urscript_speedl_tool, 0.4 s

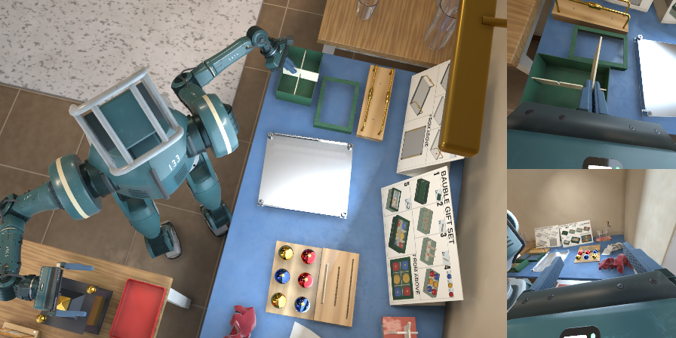R -463 1396 122, 100 7 -5, -4 -6 -100, 110. L 141 1647 943, 65 74 -19, -29 0 -96, 2. Base. Camera 1802, 0 95 32, 100 0 0

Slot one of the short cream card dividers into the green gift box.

speedl(in_tool([0.000, 0.000, 0.000, 0.00, 0.00, 0.00]), a=5) # right
rq_move(0) # right
speedl(in_tool([-0.049, -0.017, 0.020, 0.02, 0.00, -0.03]), a=5) # left
rq_move(255) # left
set_base([0.000, 0.000, 0.000])
